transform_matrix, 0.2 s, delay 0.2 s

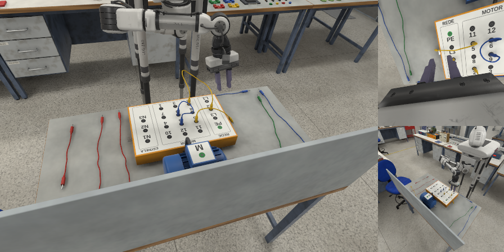R 651 87 214, 27 14 -95, 2 -99 -13, 30. Base. Camera 1272 -268 746, -63 23 -74, 29 96 5
matrix: 0.964 0.024 0.266 0.651 -0.013 -0.991 0.136 0.087 0.267 -0.135 -0.954 0.214; gripper: 0.030
base: 0.000 0.000 0.000

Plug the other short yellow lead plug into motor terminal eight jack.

matrix: 0.874 -0.422 0.243 0.645 -0.450 -0.890 0.076 0.126 0.184 -0.175 -0.967 0.212
